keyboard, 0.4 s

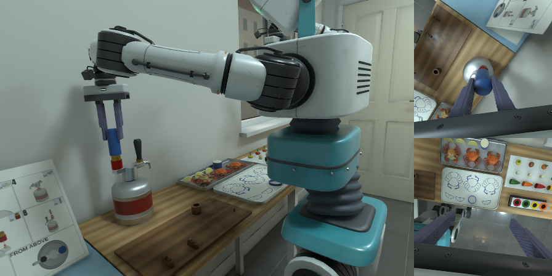R 313 -41 1110, 0 100 0, 66 0 75, 128. L -320 131 778, 0 100 0, -100 0 0, 37. Base. Camera 441, -1 20 98, 100 6 0

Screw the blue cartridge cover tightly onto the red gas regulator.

L> f5 q6 x36
